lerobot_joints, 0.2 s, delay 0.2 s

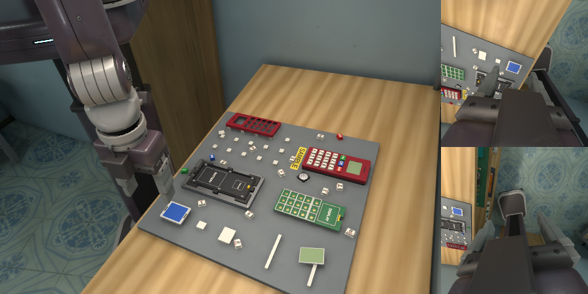R joints -22 17 25 118 0 19 22, 341 -77 287, 0 0 -100, 0 -100 0, 94. L joints 11 39 29 109 1 3 -30, 360 249 166, -1 0 -100, -29 -96 0, 64. Torso joints 936. Base. Camera 716 427 572, -74 -9 -67, -1 99 -12
{"right_j1.pos": -21.7, "right_j2.pos": 17.1, "right_j3.pos": 25.4, "right_j4.pos": 118.4, "right_j5.pos": 0.0, "right_j6.pos": 19.2, "right_j7.pos": 21.6, "right_grip.pos": 100, "left_j1.pos": 11.3, "left_j2.pos": 39.2, "left_j3.pos": 29.2, "left_j4.pos": 109.3, "left_j5.pos": 1.3, "left_j6.pos": 2.6, "left_j7.pos": -29.7, "left_grip.pos": 68, "t1.pos": 936.2, "forward.pos": 0.0, "left.pos": 0.0, "turn_left.pos": 0.0}

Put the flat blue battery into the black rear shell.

{"right_j1.pos": -21.6, "right_j2.pos": 17.1, "right_j3.pos": 25.4, "right_j4.pos": 118.3, "right_j5.pos": 0.0, "right_j6.pos": 19.2, "right_j7.pos": 21.6, "right_grip.pos": 100, "left_j1.pos": 15.7, "left_j2.pos": 47.9, "left_j3.pos": 37.5, "left_j4.pos": 106.4, "left_j5.pos": 0.3, "left_j6.pos": -11.6, "left_j7.pos": -42.6, "left_grip.pos": 68, "t1.pos": 936.2, "forward.pos": 0.0, "left.pos": 0.0, "turn_left.pos": 0.0}
